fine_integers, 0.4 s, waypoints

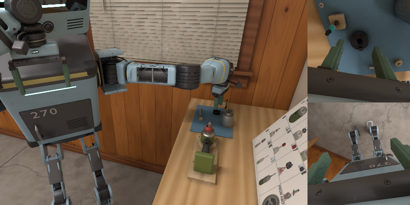R 299 2 370, 0 0 -100, 0 -100 0, 110. L 174 778 59, 0 0 -100, 46 -89 0, 52. Base. Camera 930 72 615, -80 35 -48, 40 92 -1
29885,183,37047,31403,20,38,11000,17414,77768,5930,30506,7417,19,5157,0,0,0

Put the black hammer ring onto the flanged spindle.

29883,205,37044,31401,21,39,11000,17372,77633,5034,30508,7409,9,5157,-15,13,1
